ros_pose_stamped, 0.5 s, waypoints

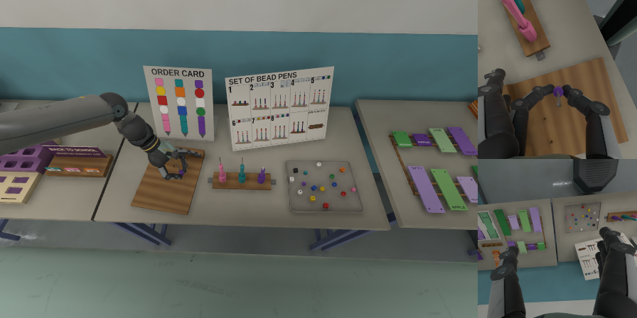R 392 -501 536, 0 0 -100, 0 100 0, 126, tips 0 -75 145, 23 74 147, 0 74 147, -23 74 147. L 468 224 87, -15 -42 -89, -88 47 -7, 10, tips 0 16 145, 23 -85 141, 0 -12 146, -23 -86 141. Base. Head 2 59. Camera 123 2 763, 52 2 -86, 4 -100 0
right_pose: {position: {x: 0.3923, y: -0.5006, z: 0.5362}, orientation: {x: 0.000, y: -1.000, z: -0.001, w: 0.001}}
right_gripper: {position: 0.1261}
right_thumb: {thumb_x: 0.0000, thumb_y: -0.0753, thumb_z: 0.1451}
right_index: {index_x: 0.0230, index_y: 0.0736, index_z: 0.1467}
right_middle: {middle_x: 0.0000, middle_y: 0.0736, middle_z: 0.1467}
right_ring: {ring_x: -0.0230, ring_y: 0.0736, ring_z: 0.1467}
left_pose: {position: {x: 0.4682, y: 0.2244, z: 0.0869}, orientation: {x: 0.495, y: -0.838, z: 0.148, w: 0.177}}
left_gripper: {position: 0.0099}
left_thumb: {thumb_x: 0.0000, thumb_y: 0.0158, thumb_z: 0.1450}
left_index: {index_x: 0.0230, index_y: -0.0854, index_z: 0.1413}
left_middle: {middle_x: 0.0000, middle_y: -0.0118, middle_z: 0.1461}
left_ring: {ring_x: -0.0230, ring_y: -0.0856, ring_z: 0.1412}
base: {forward: 0.0000, left: 0.0000, turn_left: 0.000}
head: {pan: 0.035, tilt: 1.023}

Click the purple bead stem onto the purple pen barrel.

right_pose: {position: {x: 0.3925, y: -0.5016, z: 0.5357}, orientation: {x: 0.000, y: -1.000, z: -0.001, w: 0.000}}
left_pose: {position: {x: 0.4680, y: 0.2304, z: 0.0409}, orientation: {x: 0.494, y: -0.839, z: 0.150, w: 0.174}}
left_gripper: {position: 0.0000}
left_thumb: {thumb_x: 0.0000, thumb_y: 0.0115, thumb_z: 0.1437}
left_index: {index_x: 0.0230, index_y: -0.0853, index_z: 0.1413}
left_middle: {middle_x: 0.0000, middle_y: -0.0053, middle_z: 0.1439}
left_ring: {ring_x: -0.0230, ring_y: -0.0856, ring_z: 0.1414}
base: {forward: -0.0002, left: 0.0000, turn_left: 0.000}
